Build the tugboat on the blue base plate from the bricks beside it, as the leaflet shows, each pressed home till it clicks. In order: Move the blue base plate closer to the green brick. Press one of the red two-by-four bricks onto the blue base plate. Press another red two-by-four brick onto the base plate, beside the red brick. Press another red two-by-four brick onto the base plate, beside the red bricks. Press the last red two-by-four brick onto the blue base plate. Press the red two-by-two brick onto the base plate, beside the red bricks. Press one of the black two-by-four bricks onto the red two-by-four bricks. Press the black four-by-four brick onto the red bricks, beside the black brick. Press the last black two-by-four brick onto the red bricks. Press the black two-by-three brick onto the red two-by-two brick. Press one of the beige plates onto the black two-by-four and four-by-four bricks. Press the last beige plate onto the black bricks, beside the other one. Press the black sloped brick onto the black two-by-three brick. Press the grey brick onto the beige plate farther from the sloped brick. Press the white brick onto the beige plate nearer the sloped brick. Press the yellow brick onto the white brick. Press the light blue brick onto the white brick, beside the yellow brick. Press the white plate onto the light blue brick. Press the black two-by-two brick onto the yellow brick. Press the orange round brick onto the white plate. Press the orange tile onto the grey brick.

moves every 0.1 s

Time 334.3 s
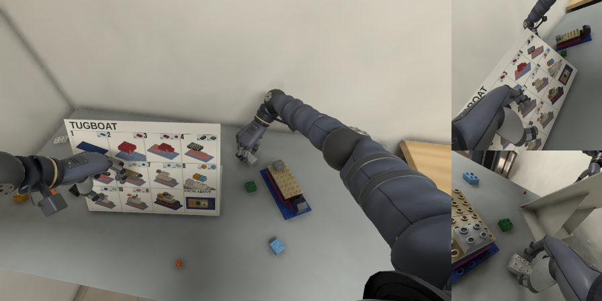C553 R520660364498600498423497436026t515526624i523567626m506567625r490540564l479539557e562587315 L427618309500600500446500416043t515482624i524424625m507424625r490459566l479461560e360554232

Rr500500497l500500498
R500499500r500500497l500500498
R500493500r500500497l500501498
R501484499
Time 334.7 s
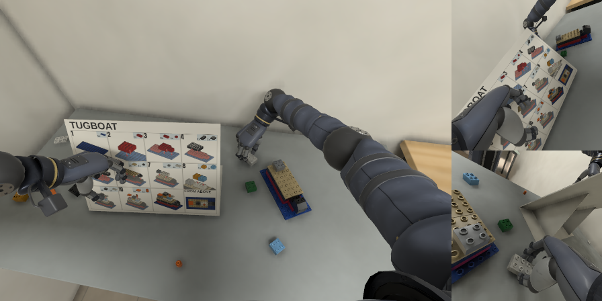C553 R520659364498600498423497436025t515526625i524566626m506567625r490540560l479540554e563586315 L427618309500600500446500416043t515482624i524424625m507424625r490459566l479461560e360554232

R503475497500502500500r500501497l500501498
R507469492500505500500
R516467483500508500500e554493487
R524470473500510500500t504531489r500501498l500501498e562493480
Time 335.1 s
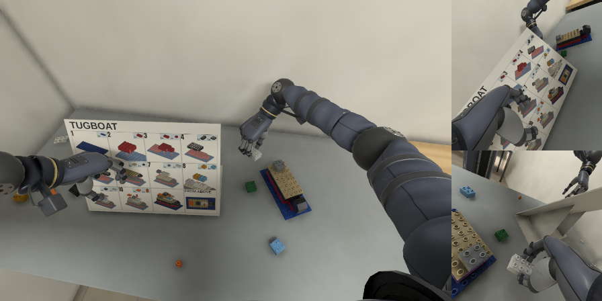C553 R524646360498600499419498442025t515526625i524566626m506567625r490541558l478541552e580584312 L427618309500600500446500416043t515482624i524424625m507424625r490459566l479461560e360554231

R530478466499511501500e562495471
R532485463499512501500e557495466
R532490463499511500500r499502499e550493465
R530495465499510500500e543491465
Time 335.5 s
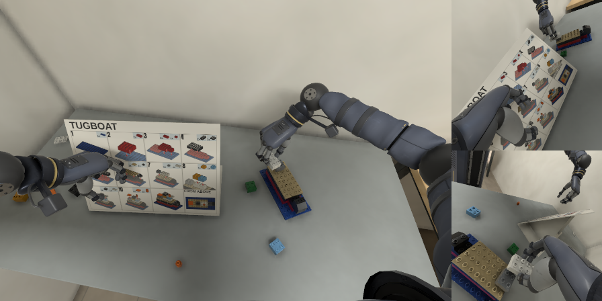C553 R537638345498600499410498457025t515526625i524566626m506567625r490542556l478542551e606581298 L427618309500600500446500416043t515482624i524424625m507424625r490459566l479461560e360554232

R526500469499509500500e535491468
R522504474499507500500e526492473
R517510482499505500500e517496480
R511515489499504501500e509499488
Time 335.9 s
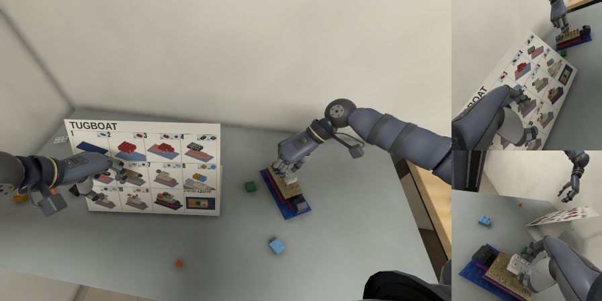C553 R547640334498600499405498468025t515526625i524566626m506567625r490543556l478542551e618578286 L427618309500600500446500416043t515482624i524424625m507424625r490459566l479461560e360554232

R505515494
R502512498
R500506500
hold
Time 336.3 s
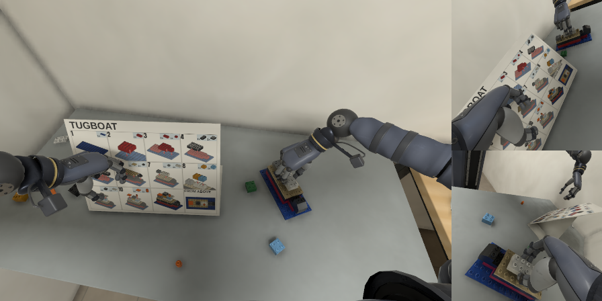C553 R549645332497600498405497469025t515526625i524566626m506567625r490543556l478542551e619579284 L427618309500600500446500416043t515482624i524424625m507424625r490459566l479461560e360554232

R500500500
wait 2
R500501500499501499500
R500502499
R500503499
